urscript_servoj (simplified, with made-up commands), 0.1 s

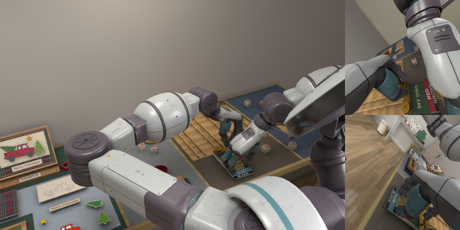R joints 147 51 -118 130 92 -34 -20, 582 -49 33, 24 1 -97, -3 100 0, 40, tips 22 28 153, 34 89 154, 9 88 154. L joints 127 36 -91 108 92 -50 -2, 689 -73 63, 1 -5 -100, -29 96 -5, 17, tips 21 -38 153, 34 -75 155, 9 -77 155. Torso joints 277. Base. Camera -238 490 819, 81 -29 -51, -37 -93 -5
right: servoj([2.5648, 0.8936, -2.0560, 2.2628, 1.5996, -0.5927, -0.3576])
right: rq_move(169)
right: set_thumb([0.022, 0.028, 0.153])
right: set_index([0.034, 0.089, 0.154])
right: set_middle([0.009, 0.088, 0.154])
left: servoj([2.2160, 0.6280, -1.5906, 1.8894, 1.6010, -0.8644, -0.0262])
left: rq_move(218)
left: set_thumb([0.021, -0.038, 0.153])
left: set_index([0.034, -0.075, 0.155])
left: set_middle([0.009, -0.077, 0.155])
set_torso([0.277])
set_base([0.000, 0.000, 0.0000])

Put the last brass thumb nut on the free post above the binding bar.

right: servoj([2.5517, 0.8916, -2.0628, 2.2553, 1.5923, -0.5841, -0.3667])
right: rq_move(161)
right: set_thumb([0.021, 0.026, 0.153])
right: set_index([0.035, 0.093, 0.155])
left: servoj([2.2085, 0.6269, -1.5919, 1.8846, 1.5987, -0.8607, -0.0312])
left: rq_move(249)
left: set_thumb([0.022, -0.047, 0.151])
left: set_index([0.033, -0.071, 0.154])
left: set_middle([0.009, -0.072, 0.153])
set_base([0.000, 0.000, -0.0001])
